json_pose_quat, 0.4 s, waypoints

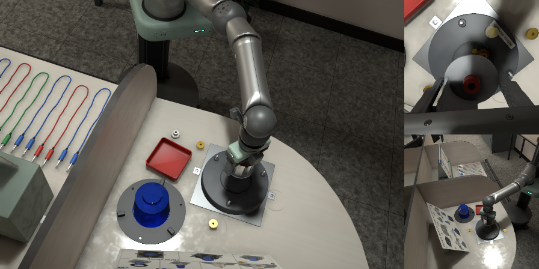R 755 66 133, 0 0 -100, -31 95 0, 79. Base. Camera 1218 -300 1169, -47 23 -85, 25 96 12
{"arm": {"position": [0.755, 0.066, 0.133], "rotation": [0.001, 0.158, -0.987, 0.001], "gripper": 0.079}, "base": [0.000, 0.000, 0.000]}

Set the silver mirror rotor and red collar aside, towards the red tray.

{"arm": {"position": [0.736, 0.020, 0.119], "gripper": 0.069}}
